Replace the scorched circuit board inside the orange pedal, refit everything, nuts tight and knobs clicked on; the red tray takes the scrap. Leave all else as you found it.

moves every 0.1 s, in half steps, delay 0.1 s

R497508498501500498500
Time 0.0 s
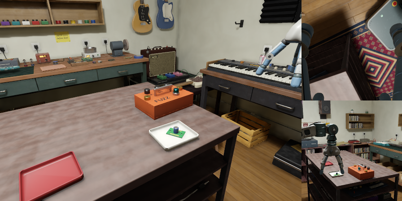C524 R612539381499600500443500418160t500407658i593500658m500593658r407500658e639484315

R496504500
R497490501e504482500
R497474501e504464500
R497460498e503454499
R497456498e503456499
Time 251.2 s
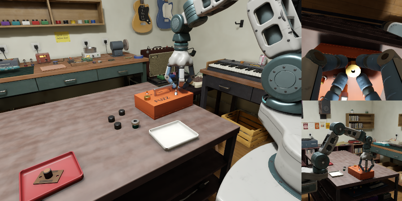C524 R532566438500600500498500400029t500477657i524500657m500525657r477500657e570476383

Ri501500500
R501500498i501500500m500500501
R500490500
R500476500t500499500
R498474499
R500486500
R500498500
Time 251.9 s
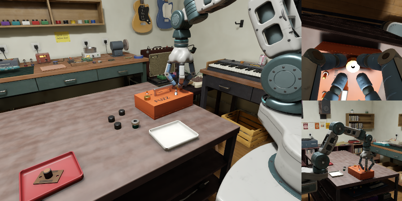C524 R532562438500600500498500400031t500475657i525500657m500525658r476500657e571476382

hold
hold
R500502500500496500500t500511500i489500500m500489500r510500500
R500504500500490500500t500502500i496500499m500495499r503500499
R501504498500488500500t500503500i497500500m500496500r503500500
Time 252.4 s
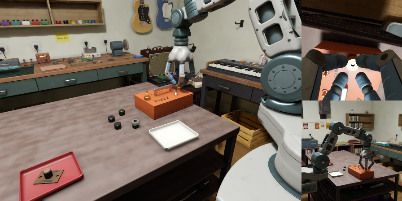C524 R532562438500600500500500400021t500480657i520500658m500521658r480500657e571475381

R501504498500486500500t500505500i495500500m500495500r504500500
R501504498500486500500t500504500i496500500r503500500
R500504500500488500500t500505500i496500500r504500500
R500504500500490500500t500502499i497500498m500497498r502500499
R500502500500492500500t500503499i496500498m500495498r504500499
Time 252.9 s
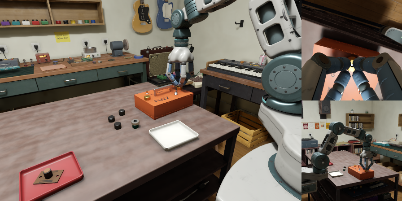C524 R532562438500600500512500401011t500485657i515500657m500515658r484500657e571476381

Rt500501499i499500499m500498499r501500499
Rt500502499i497500499m500497499r503500499
hold
Rt500501500
Rm500498499
R498508499
R498516499
R500518500500526500500
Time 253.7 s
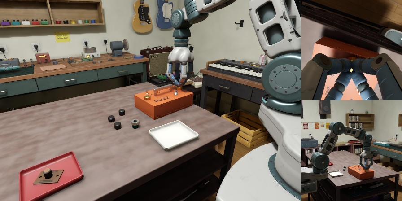C524 R532563438500600500515500401005t500487656i512500656m500512656r487500656e571476382

R500514500500574500500
R500512500500610500500
R500512500500624500500
R500512500498626499500e496500500
R500512500498626499500e495500501
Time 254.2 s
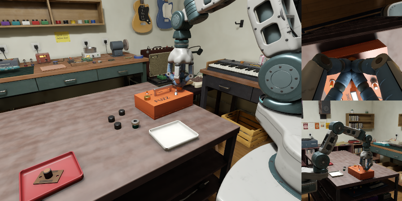C524 R532563438499600500450500413005t500487656i512500655m500511655r487500656e570475381

R500512500498626499500e493498500
R498512499501626498500e489496498
R498512499501624498500
R498512499500624500500
R498512499498626499500
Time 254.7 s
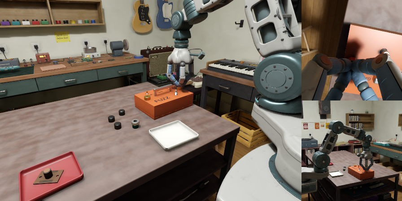C524 R532563438500600501400500497004t500487656i512500655m500511655r487500656e568474380

R498512499498626499500
R498512499500626500500
R498512499500624500500
R498512499498624499500
R497512501498626499500
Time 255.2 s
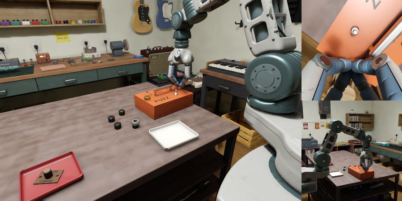C524 R532564438500600501463499593004t500487656i511500655m500511655r487500656e565473379

R497512501500626500500
R497512501500624500500
R497512501500624500500
R497512501500626500500e489500498
R497512501500626500500
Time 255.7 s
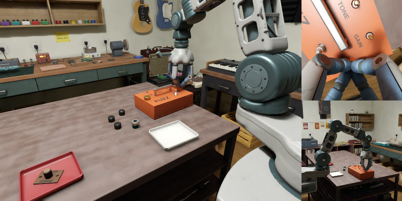C524 R532564438500600501568500574004t500487656i511500655m500511655r487500656e561472378

R500512500499624502500
R498512499499626502500
R498512499498626499500
R497512501498624499500
R497512501500624500500
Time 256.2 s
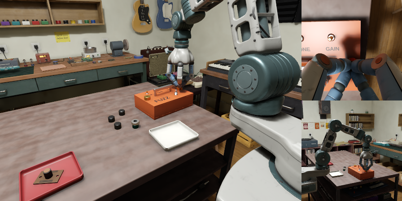C524 R532564438500600500596500471004t500487656i511500655m500511655r487500656e557472376

R498512499500598500500
R498512499500552500500
hold
hold
hold
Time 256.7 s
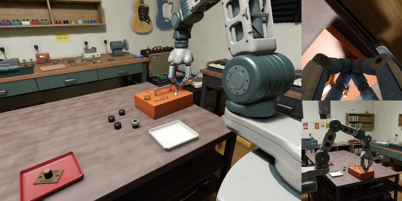C524 R532564438500600500557500418004t500487656i511500655m500511655r487500656e554472375

R497504501500472500500
R497498501499442502500
R500496500499410502500
R503498499500390500500
R500500500500384500500e521500508
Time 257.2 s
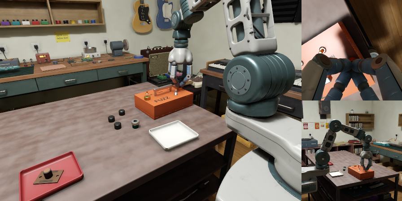C524 R532563438500600500583500444005t500487656i512500656m500511656r487500656e556472375

R499502502500422500500t500499501i502500501m500502501r498500501
Rt500501499i499500499m500499499r502500499
Rt500501499i498500499m500498499
R498504499500500500500
Rt500501500
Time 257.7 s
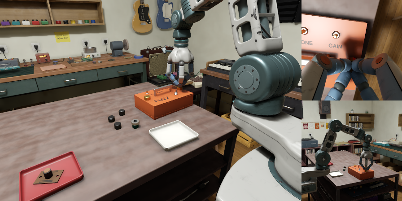C524 R532563438500600500600500496005t500487656i512500656m500512656r487500656e558472376

hold
hold
R500500500500484500500
R501500498500460500500
R501500498500428500500
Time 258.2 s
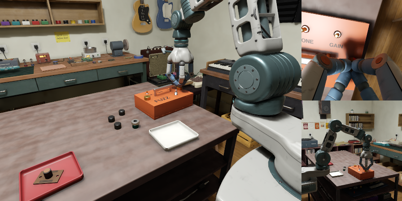C524 R532563438500600500600500504005t500488656i512500656m500512656r487500656e559472376

R501502498499400502500
R500502500499382502500
R500502500500376500500
R500502500500376500500
R500502500500376500500
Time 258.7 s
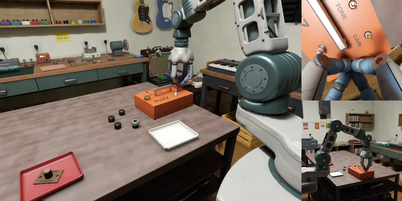C524 R532563438500600500554500584005t500488656i512500656m500512656r487500656e562472377

R502502501500376500500
R500502500500376500500
R500502500500376500500
R500504500500376500500
R500504500500378500500
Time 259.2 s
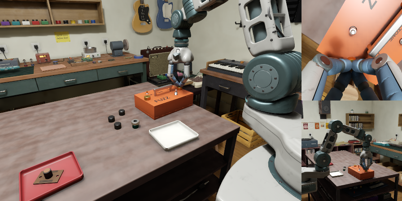C524 R532563438500600500447500585005t500488656i512500656m500512656r487500656e565472379

R500502500500378500500
R500500500500376500500
R500502500500376500500e517508507
R500502500500376500500
R500502500500376500500
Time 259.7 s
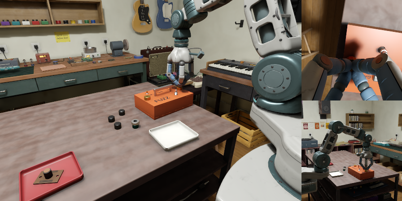C524 R532563438500600500400500490005t500488656i512500656m500512656r487500656e568474380

R500502500500376500500
R500504500500376500500
R500502500500376500500
R500502500500378500500
R498508499500396500500
